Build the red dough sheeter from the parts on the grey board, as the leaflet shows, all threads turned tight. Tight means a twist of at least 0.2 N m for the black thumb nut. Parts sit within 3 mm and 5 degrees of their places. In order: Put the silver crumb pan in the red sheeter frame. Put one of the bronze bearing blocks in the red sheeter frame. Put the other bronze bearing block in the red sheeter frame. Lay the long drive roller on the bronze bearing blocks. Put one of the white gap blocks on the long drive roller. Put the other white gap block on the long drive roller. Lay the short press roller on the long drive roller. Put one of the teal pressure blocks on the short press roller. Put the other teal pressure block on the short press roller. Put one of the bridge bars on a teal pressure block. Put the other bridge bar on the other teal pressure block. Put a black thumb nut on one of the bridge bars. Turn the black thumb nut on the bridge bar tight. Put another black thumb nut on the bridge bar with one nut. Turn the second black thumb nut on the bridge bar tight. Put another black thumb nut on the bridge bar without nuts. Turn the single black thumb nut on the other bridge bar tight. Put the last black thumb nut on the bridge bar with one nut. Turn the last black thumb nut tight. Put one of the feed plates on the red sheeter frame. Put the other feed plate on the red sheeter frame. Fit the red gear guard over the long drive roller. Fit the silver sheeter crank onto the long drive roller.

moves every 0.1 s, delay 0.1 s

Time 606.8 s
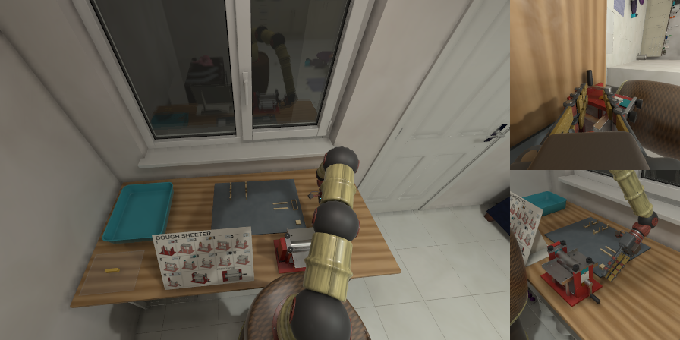C548 R595751375504560420507420440033e570627369

R500491500
R500496499
hold
hold
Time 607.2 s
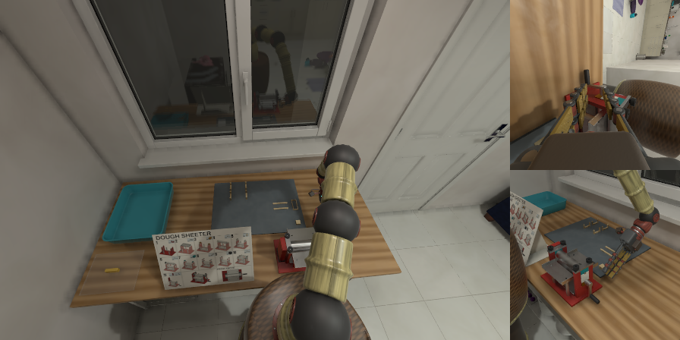C548 R595748375504560420507420440033e570624369

hold
hold
hold
hold
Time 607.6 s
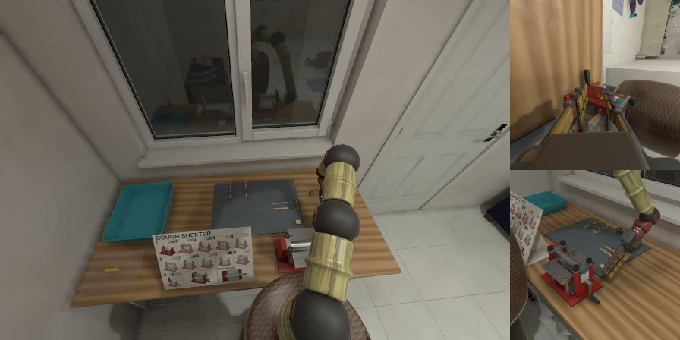C548 R595748375504560420507420440033e570624369

hold
hold
hold
hold
